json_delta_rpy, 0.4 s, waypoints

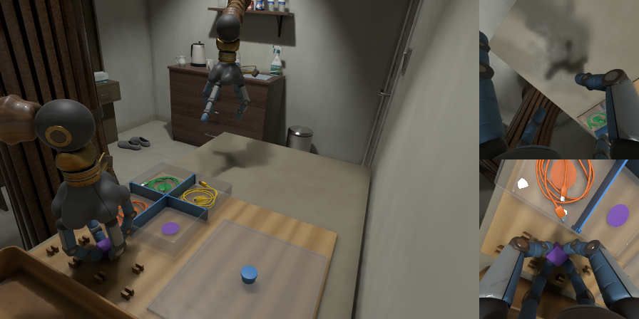R 524 -300 35, -1 12 -99, 98 -21 -3, 31, tips 0 -30 179, 24 0 179, 0 21 179, -24 0 179. L 480 276 176, 0 -1 -100, 100 3 0, 90, tips 0 55 179, 146 0 157, 0 -55 179, -143 0 160. Base. Camera 950 -591 483, -37 81 -45, 89 44 7

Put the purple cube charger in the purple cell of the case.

{"right": {"position": {"x": 5.0, "y": 8.9, "z": 53.5}, "grip": 0.08, "thumb": {"thumb_x": 0.0, "thumb_y": 8.2, "thumb_z": -3.9}, "index": {"index_x": -14.0, "index_y": 0.0, "index_z": -7.0}, "middle": {"middle_x": -1.0, "middle_y": -13.0, "middle_z": -7.0}, "ring": {"ring_x": 13.0, "ring_y": -1.0, "ring_z": -6.0}}, "left": {"thumb": {"thumb_x": 0.0, "thumb_y": 0.1, "thumb_z": 0.0}, "index": {"index_x": 0.1, "index_y": 0.0, "index_z": -0.1}, "middle": {"middle_x": 0.0, "middle_y": -0.1, "middle_z": -0.3}, "ring": {"ring_x": -3.3, "ring_y": 0.0, "ring_z": -3.2}}}
